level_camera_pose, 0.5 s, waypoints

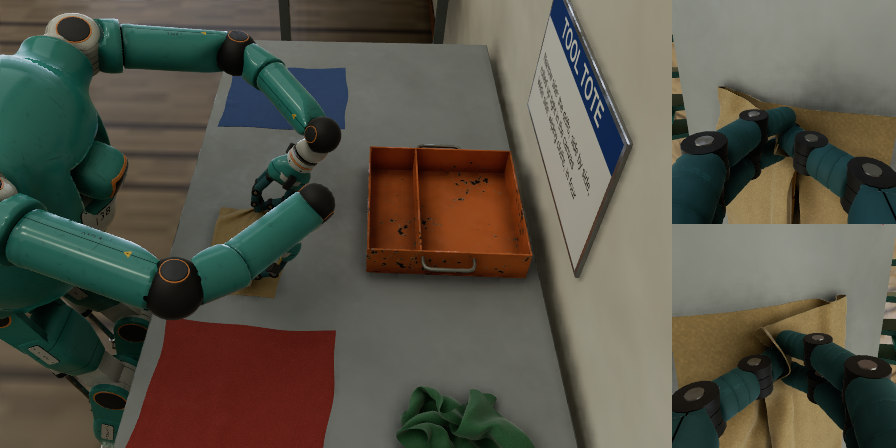R -173 989 838, -58 82 1, -82 -58 3, 0, tips 0 -5 146, 12 3 147, -12 4 146. L -161 989 1034, -57 82 2, 82 57 -4, 0, tips 0 3 145, 12 -1 147, -12 -4 147. Base. Camera 1022, 0 71 70, 100 0 0
R457747460442582501418442503000t500500500i500500500m500500500 L460747508443582502582557496000t500500500i500500500m500500500 B500500500

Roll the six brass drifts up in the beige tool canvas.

R459749460442582501418442503000t500531479i500474485m500477486 L462749508443582502582557496000t500470478i500524485m500524485
